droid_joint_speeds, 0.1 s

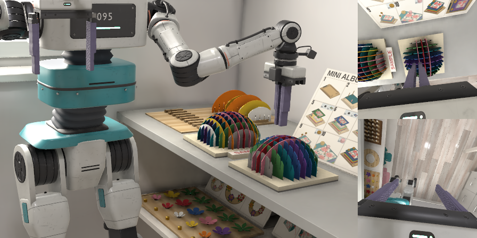R joints 116 52 -83 122 118 -104 74, 329 -201 325, 0 0 -100, 0 -100 0, 128. L joints 67 -18 61 97 -69 -112 17, 448 420 151, 1 1 -100, 100 -6 1, 9. Torso joints 388. Base. Camera 1662 -773 573, -80 55 -25, 56 83 4

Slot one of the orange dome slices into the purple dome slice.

[-0.01, 0.01, 0.00, 0.00, -0.01, 0.00, -0.01, 0.00, 0.34, 0.01, 0.57, 0.51, -0.47, 0.30, -0.83, 0.85, 0.002, 0.000, 0.000, 0.00]
